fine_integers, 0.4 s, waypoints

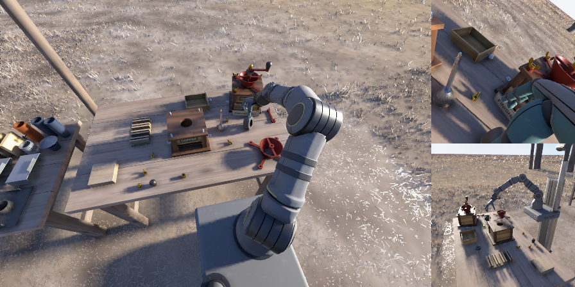R 587 -128 934, -6 19 -98, 100 6 -5, 78, tips 13 -6 105, 18 85 106, 3 84 105. Base. Head -11 54. Camera 11 144 1526, 57 -12 -81, -20 -98 0
58686,-12803,93419,-20381,-21528,-1407,7807,1269,-611,10458,1780,8475,10569,335,8437,10533,0,0,0,-2002,9481

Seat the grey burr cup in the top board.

61367,-17232,90603,-24299,-15852,-1822,7803,1278,-576,10462,1773,8469,10573,340,8459,10531,-4,-13,0,-2001,9451
